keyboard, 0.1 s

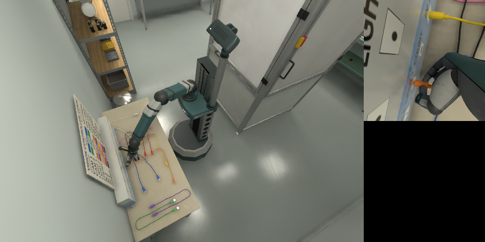R -401 1238 385, -23 49 -84, -19 82 53, 1, tips 17 35 106, 19 57 108, 6 45 63. Base. Camera 1283, 1 84 54, 100 -1 0

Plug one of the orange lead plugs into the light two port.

> x1
